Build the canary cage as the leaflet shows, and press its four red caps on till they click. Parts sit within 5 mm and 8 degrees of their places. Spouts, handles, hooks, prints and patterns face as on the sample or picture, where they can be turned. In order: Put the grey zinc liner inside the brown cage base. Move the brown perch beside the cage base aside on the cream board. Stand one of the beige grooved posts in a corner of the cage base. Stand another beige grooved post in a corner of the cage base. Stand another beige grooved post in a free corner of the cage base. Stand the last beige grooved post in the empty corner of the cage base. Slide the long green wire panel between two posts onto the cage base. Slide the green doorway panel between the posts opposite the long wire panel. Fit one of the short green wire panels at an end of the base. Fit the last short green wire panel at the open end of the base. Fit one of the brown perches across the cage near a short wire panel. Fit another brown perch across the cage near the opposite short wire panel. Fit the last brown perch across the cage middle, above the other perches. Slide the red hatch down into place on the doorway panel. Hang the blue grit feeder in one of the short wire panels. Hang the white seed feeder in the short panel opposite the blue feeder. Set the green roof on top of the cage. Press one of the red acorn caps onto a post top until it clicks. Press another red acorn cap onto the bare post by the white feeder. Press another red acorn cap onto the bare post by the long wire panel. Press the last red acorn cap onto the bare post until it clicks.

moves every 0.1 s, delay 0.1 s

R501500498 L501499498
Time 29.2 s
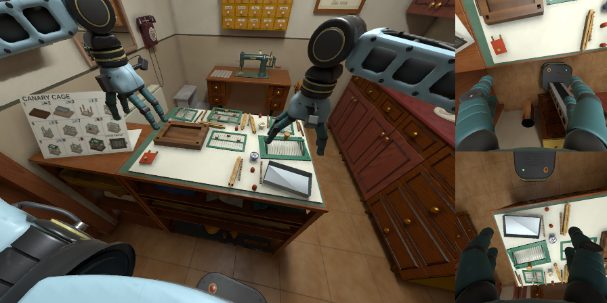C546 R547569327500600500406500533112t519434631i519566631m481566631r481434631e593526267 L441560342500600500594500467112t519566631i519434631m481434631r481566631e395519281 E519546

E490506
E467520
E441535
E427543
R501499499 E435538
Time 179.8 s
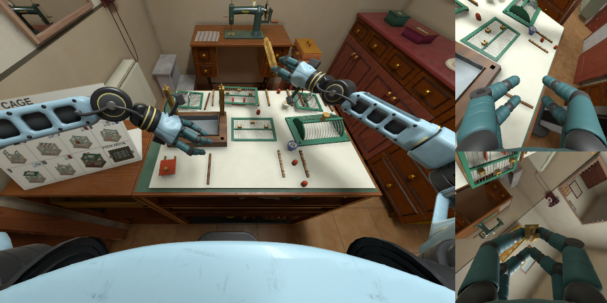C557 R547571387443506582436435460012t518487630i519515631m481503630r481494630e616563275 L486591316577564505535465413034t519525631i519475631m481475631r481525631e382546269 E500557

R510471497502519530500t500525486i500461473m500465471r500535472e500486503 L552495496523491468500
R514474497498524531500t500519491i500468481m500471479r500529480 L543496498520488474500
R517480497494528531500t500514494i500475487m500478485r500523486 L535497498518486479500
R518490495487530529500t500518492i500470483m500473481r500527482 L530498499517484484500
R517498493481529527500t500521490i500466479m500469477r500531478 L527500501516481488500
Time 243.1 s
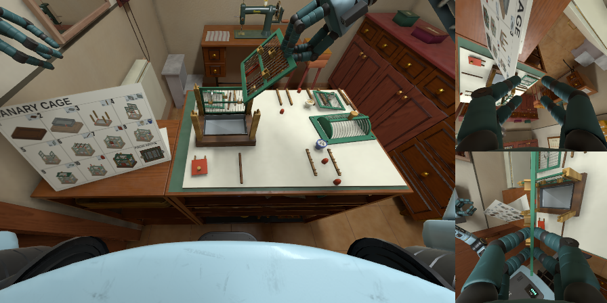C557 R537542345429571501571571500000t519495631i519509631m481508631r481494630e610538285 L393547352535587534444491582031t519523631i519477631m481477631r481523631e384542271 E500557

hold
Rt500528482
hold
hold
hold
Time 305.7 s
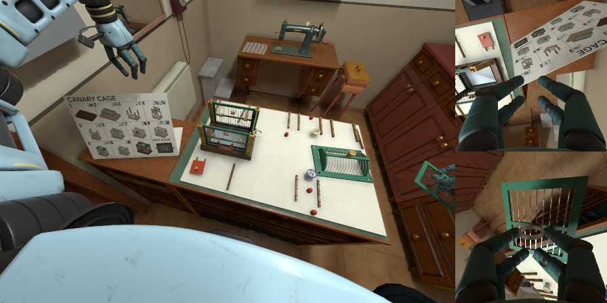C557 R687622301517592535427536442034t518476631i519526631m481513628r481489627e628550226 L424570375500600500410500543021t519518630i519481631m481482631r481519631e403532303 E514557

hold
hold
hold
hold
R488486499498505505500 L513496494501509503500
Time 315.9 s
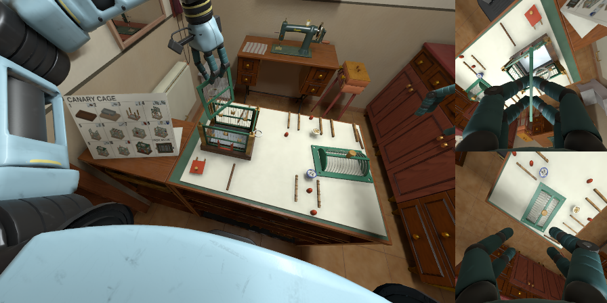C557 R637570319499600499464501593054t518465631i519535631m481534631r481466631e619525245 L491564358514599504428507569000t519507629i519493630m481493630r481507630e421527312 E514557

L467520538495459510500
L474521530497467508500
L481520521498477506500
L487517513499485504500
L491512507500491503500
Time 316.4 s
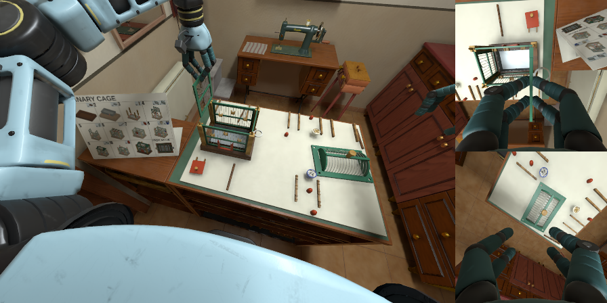C557 R637570319500600499464501593054t518465631i519535631m481534631r481466631e619525245 L480571371502600500404502529000t519507629i519493630m481493630r481507630e427528314 E514557

L495508503
L497504501
hold
hold
hold
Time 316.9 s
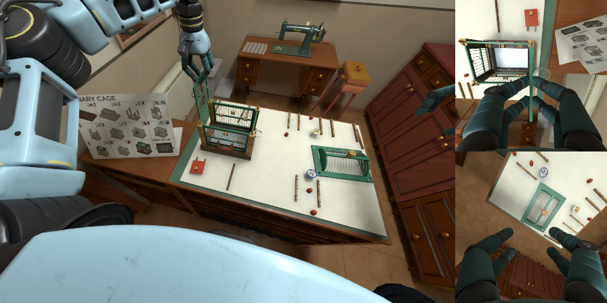C557 R637570319499600499464501593054t518465631i519535631m481534631r481466631e619525245 L479574372500600501403500523000t519507629i519493630m481493630r481507630e428529315 E514557

hold
L498501500
L498503500499500500500
L499506500
L499507500499500499500
L499507500
L498507499
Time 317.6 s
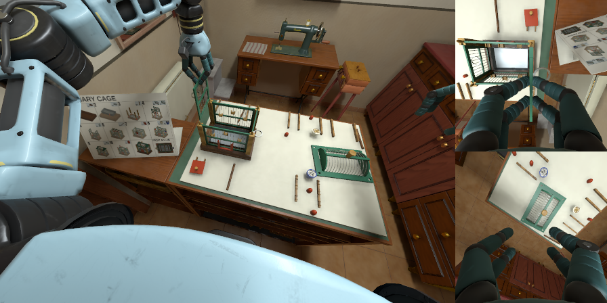C557 R637570319499600499464501593054t518465631i519535631m481534631r481466631e619525245 L479576373500600500403500523000t519507629i519493630m481493630r481507630e428530315 E514557

L499507499t500474483m499540463r499460463
L499507498
L499506498
L499506499
L499506499
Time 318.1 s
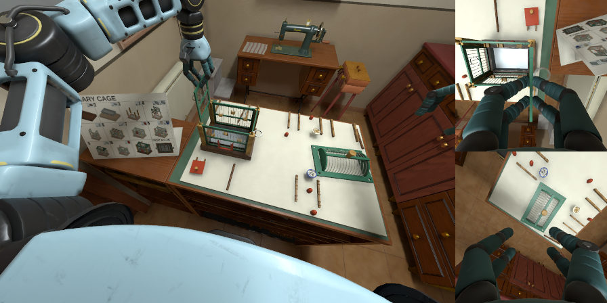C557 R637570319499600499464501593054t518465631i519535631m481534631r481466631e619525245 L479579373501600500403501523000t519507629i519493630m481493630r481507630e428532315 E514557

L499506499
L499506498
L499506498
hold
hold
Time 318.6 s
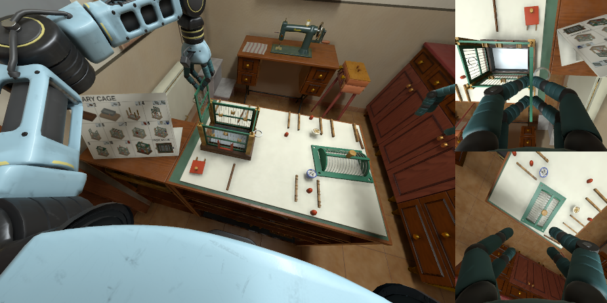C557 R637570319499600499464501593054t518465631i519535631m481534631r481466631e619525245 L479581373500600499403501523000t519507629i519493630m481493630r481507630e427533316 E514557

hold
L499500499
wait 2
L499512499
L499525498
L498535498e500512504
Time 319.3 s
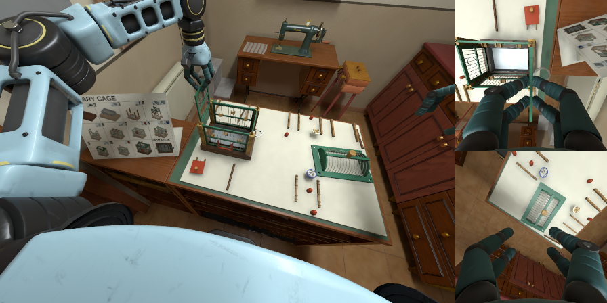C557 R637570319499600499464501593054t518465631i519535631m481534631r481466631e619525245 L479583373501600500403501523000t519507629i519493630m481493630r481507630e427533316 E514557

L498539499e500512503
L498540499
L499541498
L499541498
L499540498
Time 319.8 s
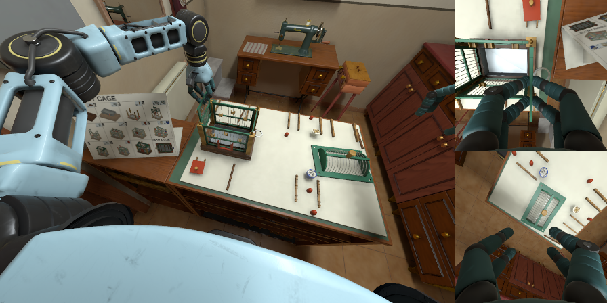C557 R637570319499600499464501593054t518465631i519535631m481534631r481466631e619525245 L479598373500600499403501523000t519507629i519493630m481493630r481507630e426538317 E514557

L499537499
L499533498
L499525498
L499517499500500500500
L499510499
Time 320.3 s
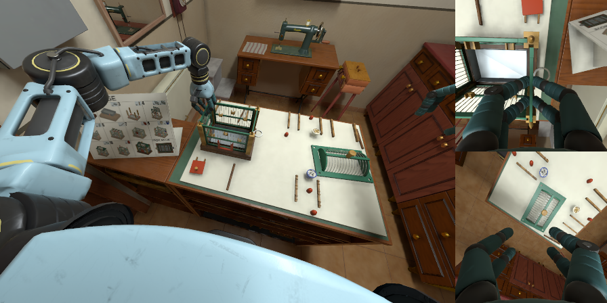C557 R637570319499600499464501593054t518465631i519535631m481534631r481466631e619525245 L479612373501600499403501523000t519507629i519493630m481493630r481507630e426545317 E514557

hold
hold
L498502499
hold
hold
hold
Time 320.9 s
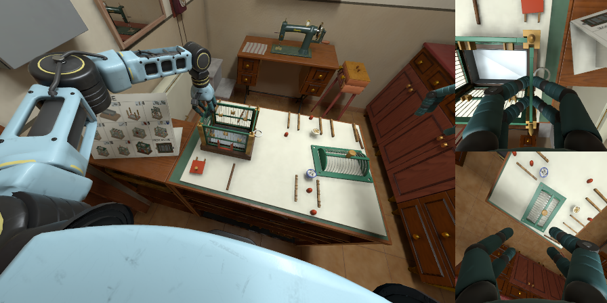C557 R637570320499600499464501593054t518465631i519535631m481534631r481466631e619525246 L479614373501600499403501524000t519507629i519493630m481493630r481507630e426546318 E514557

L498501499t501480489i499533476m499534475r499467475
L499500499t500493497i500513494m500513494r500487494
L499498499t500501500i500499500m500499500r500501500
L499494499t500503500i500497500m500497500r500503500
L498487499t500504500i500495500m500495500r500505500
L498474499t500509500i500491500m500491500r500509500e501486499
L499465498t500508501i500491500m500491500
L499470498i500494501m500494501
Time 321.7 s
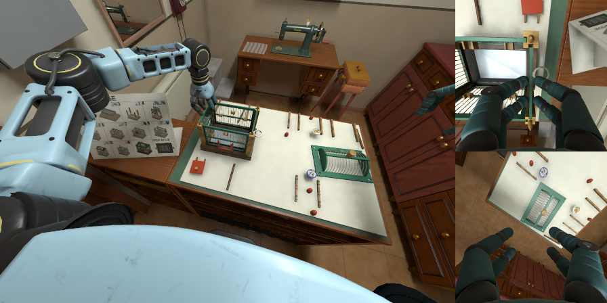C557 R637570319499600499464501593054t518465631i519535631m481534631r481466631e619525245 L478611373500600499403501523009t519513630i519488630m481488631r481513630e426544317 E514557

L499481498
L499492499m500499500
hold
Lr500500501
hold
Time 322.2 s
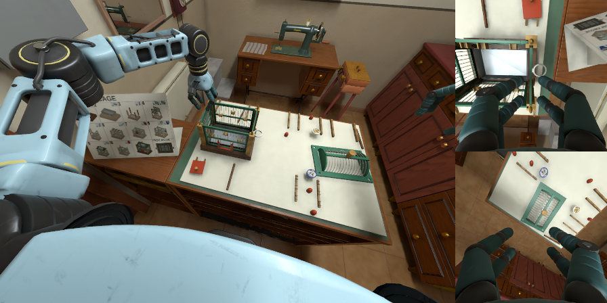C557 R637570319499600499464501593054t518465631i519535631m481534631r481466631e619525246 L478603373501600499403501523021t519518631i519482631m481482631r481518630e426541317 E514557

L499497498
L498484496500501500500
L496468493
L492450484500503500500
L488438474500504500500
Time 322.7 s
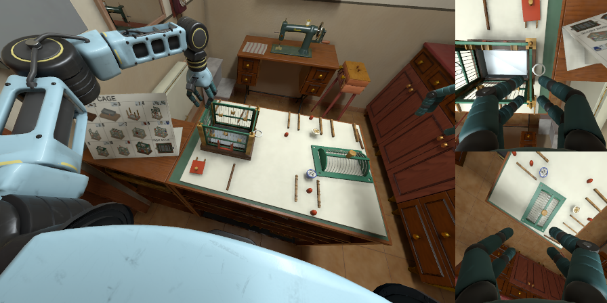C557 R637570319499600499464501593054t518465631i519535631m481534631r481466631e619525245 L478598372500600499403501524021t519518631i519482631m481482631r481518631e425539316 E514557

L482433463500506500500e473474483
L478432455500507500500e468474478
L475435448500508501500
L473439443499508501500
L472444441499509501500
